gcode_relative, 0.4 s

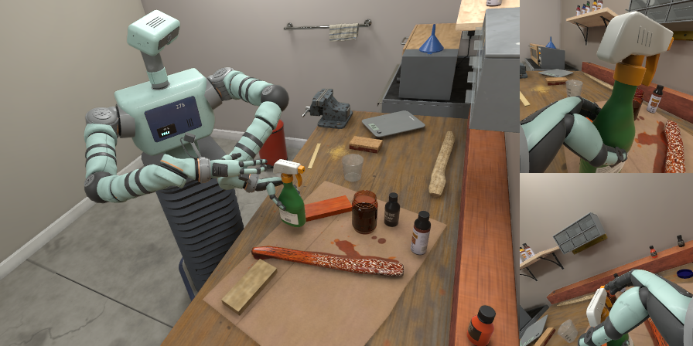R 566 91 298, -40 86 -31, 91 42 -1, 75, tips 13 -5 104, 17 82 106, 3 83 105. L 582 183 115, 80 19 -56, 21 -98 -3, 45, tips 12 -11 105, 17 -69 106, 2 -68 105. Camera 1293 -166 783, -77 29 -57, 45 88 -15

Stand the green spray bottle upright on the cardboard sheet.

T1 G91 G1 X-0.5 Y0.1 Z0.2 A0.0 B0.0 C0.0 S74.5
T2 G91 G1 X16.8 Y3.9 Z-31.9 A0.0 B0.0 C0.0 S30.9
